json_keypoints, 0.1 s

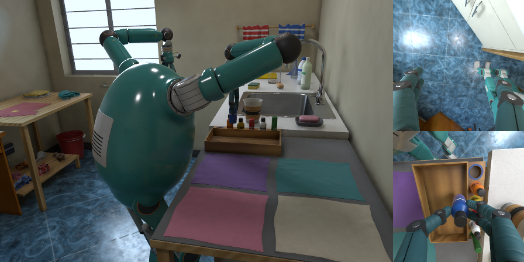R 335 -88 150, 0 0 -100, 73 69 0, 24, tips 0 -20 145, 12 21 146, -12 22 146. L 319 454 206, 0 0 -100, 0 -100 0, 126, tips 0 75 145, 12 -74 147, -12 -74 147. Base. Camera -469 -1082 524, 49 80 -35, 84 -54 -4
{"right": {"points": [335.5, -88.1, 269.7, 319.0, -103.1, 149.8, 350.9, -72.8, 149.7], "thumb": [0.0, -19.7, 145.2], "index": [11.5, 21.3, 146.5], "middle": [-11.5, 21.6, 146.3]}, "left": {"points": [318.9, 454.2, 325.8, 318.8, 381.2, 205.7, 318.8, 527.3, 205.8], "thumb": [0.0, 75.1, 145.4], "index": [11.5, -74.1, 146.5], "middle": [-11.5, -74.1, 146.5]}, "base": [0.0, 0.0, 0.000]}

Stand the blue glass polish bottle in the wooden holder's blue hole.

{"right": {"points": [320.9, -63.9, 267.7, 309.6, -73.6, 147.7, 330.9, -53.4, 147.7], "thumb": [0.0, -9.4, 141.7], "index": [11.5, 13.2, 144.0], "middle": [-11.5, 13.5, 144.2]}, "left": {"points": [318.6, 454.5, 325.6, 318.6, 381.4, 205.7, 318.8, 527.5, 205.5]}}
